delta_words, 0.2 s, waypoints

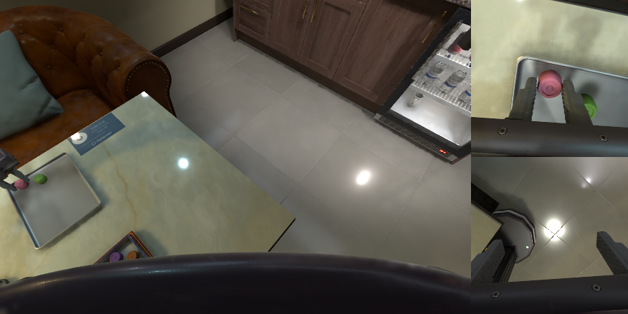R 428 211 344, 0 100 1, 100 0 3, 110. L -694 665 303, 0 100 0, 62 0 79, 30. Base. Camera 696, 0 86 52, 100 0 0

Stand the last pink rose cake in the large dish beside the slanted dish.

R right 0 L right 2 up 1 near 1 B500500500
